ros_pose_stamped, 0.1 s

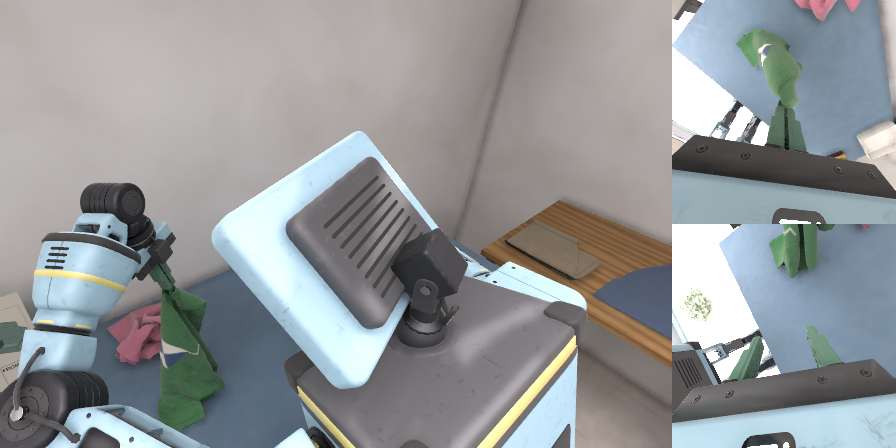R 424 30 307, 0 41 -91, 96 -24 -11, 60. L 535 242 390, 0 -17 -99, 64 -76 13, 2. Base. Camera -85 290 911, 64 -51 -57, -61 -79 2
right_pose: {position: {x: 0.4236, y: 0.0295, z: 0.3066}, orientation: {x: -0.777, y: -0.593, z: -0.127, w: 0.169}}
right_gripper: {position: 0.0602}
left_pose: {position: {x: 0.5352, y: 0.2425, z: 0.3896}, orientation: {x: 0.938, y: 0.337, z: -0.027, w: 0.079}}
left_gripper: {position: 0.0023}
base: {forward: 0.0000, left: 0.0000, turn_left: 0.000}

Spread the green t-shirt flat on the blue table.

right_pose: {position: {x: 0.4229, y: 0.0296, z: 0.3089}, orientation: {x: -0.777, y: -0.593, z: -0.129, w: 0.168}}
left_pose: {position: {x: 0.5346, y: 0.2422, z: 0.3928}, orientation: {x: 0.938, y: 0.337, z: -0.025, w: 0.080}}
left_gripper: {position: 0.0004}
base: {forward: -0.0001, left: -0.0001, turn_left: 0.000}
